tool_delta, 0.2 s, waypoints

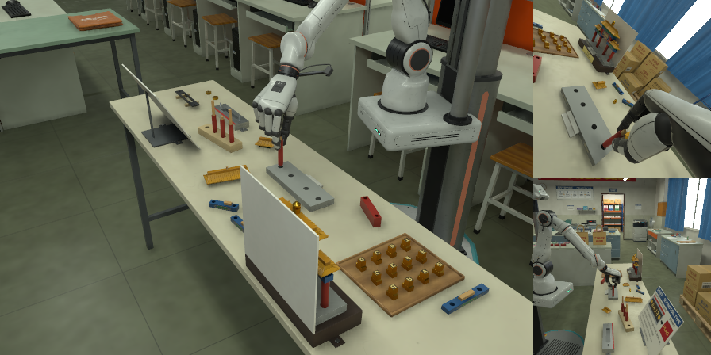R 25 675 1319, -4 100 -6, -50 -7 -86, 2, tips 22 50 176, 23 82 178, 9 64 89, -15 61 80, -31 59 72. Base. Camera 781, -1 52 86, 100 2 0

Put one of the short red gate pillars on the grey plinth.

R499499505500500500499t501511497i501490497m500500500r500500500l501499501 B500500500
